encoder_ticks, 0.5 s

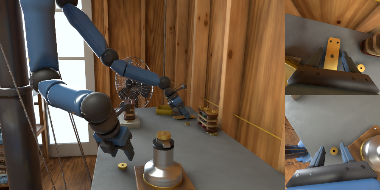R joints 53 -7 97 33 -103 71, 332 -354 913, 29 50 -82, 86 -50 0, 49. L joints -11 30 42 -12 -38 -160, 705 120 886, 57 2 -82, 3 -100 0, 62. Torso joints 832. Base. Camera 312 -972 1227, 13 97 -20, 99 -14 0
2652,1970,3153,2424,874,2857,49,1918,2393,2524,1909,1611,232,62,832,0,0,2048

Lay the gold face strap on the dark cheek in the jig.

2652,1970,3153,2424,874,2857,49,1918,2397,2517,1907,1615,234,31,832,0,0,2048
